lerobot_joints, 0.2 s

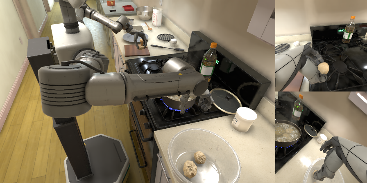R joints 68 131 -79 119 -74 40 -173, 407 -512 1191, 0 0 -100, 100 -6 0, 77, tips 11 4 134, 25 98 136, 6 98 135, -11 98 131. L joints 40 92 -55 132 57 -30 79, 555 290 1086, -1 -52 -86, -100 1 0, 40, tips 14 -21 134, 25 -77 135, 6 -78 136, -11 -72 131. Torso joints 805. Base. Camera -5 -901 1701, 31 71 -63, 91 -40 0
{"right_j1.pos": 68.5, "right_j2.pos": 131.2, "right_j3.pos": -79.0, "right_j4.pos": 118.8, "right_j5.pos": -73.7, "right_j6.pos": 40.4, "right_j7.pos": -172.5, "right_grip.pos": 75, "right_thumb_x.pos": 11.0, "right_thumb_y.pos": 4.1, "right_thumb_z.pos": 133.6, "right_index_x.pos": 24.7, "right_index_y.pos": 97.5, "right_index_z.pos": 135.7, "right_middle_x.pos": 6.4, "right_middle_y.pos": 98.0, "right_middle_z.pos": 135.3, "right_ring_x.pos": -11.2, "right_ring_y.pos": 98.3, "right_ring_z.pos": 131.3, "left_j1.pos": 39.7, "left_j2.pos": 92.5, "left_j3.pos": -55.4, "left_j4.pos": 132.3, "left_j5.pos": 56.8, "left_j6.pos": -30.2, "left_j7.pos": 79.4, "left_grip.pos": 39, "left_thumb_x.pos": 13.7, "left_thumb_y.pos": -21.3, "left_thumb_z.pos": 134.4, "left_index_x.pos": 25.0, "left_index_y.pos": -77.2, "left_index_z.pos": 135.2, "left_middle_x.pos": 6.2, "left_middle_y.pos": -78.2, "left_middle_z.pos": 135.7, "left_ring_x.pos": -11.0, "left_ring_y.pos": -72.2, "left_ring_z.pos": 131.0, "t1.pos": 805.1, "forward.pos": 0.0, "left.pos": 0.0, "turn_left.pos": 0.0}

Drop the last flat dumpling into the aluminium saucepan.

{"right_j1.pos": 68.5, "right_j2.pos": 131.2, "right_j3.pos": -79.1, "right_j4.pos": 118.8, "right_j5.pos": -73.7, "right_j6.pos": 40.3, "right_j7.pos": -172.6, "right_grip.pos": 74, "right_thumb_x.pos": 11.2, "right_thumb_y.pos": 4.6, "right_thumb_z.pos": 134.3, "right_index_x.pos": 24.7, "right_index_y.pos": 97.5, "right_index_z.pos": 135.8, "right_middle_x.pos": 6.4, "right_middle_y.pos": 97.8, "right_middle_z.pos": 135.3, "right_ring_x.pos": -11.2, "right_ring_y.pos": 98.1, "right_ring_z.pos": 131.3, "left_j1.pos": 45.6, "left_j2.pos": 85.7, "left_j3.pos": -55.0, "left_j4.pos": 136.0, "left_j5.pos": 57.0, "left_j6.pos": -38.1, "left_j7.pos": 80.6, "left_grip.pos": 36, "left_thumb_x.pos": 13.7, "left_thumb_y.pos": -23.2, "left_thumb_z.pos": 134.2, "left_index_x.pos": 24.9, "left_index_y.pos": -76.3, "left_index_z.pos": 135.2, "left_middle_x.pos": 6.2, "left_middle_y.pos": -77.6, "left_middle_z.pos": 135.3, "left_ring_x.pos": -11.0, "left_ring_y.pos": -71.9, "left_ring_z.pos": 131.0, "t1.pos": 805.1, "forward.pos": 0.1, "left.pos": -0.1, "turn_left.pos": 0.0}
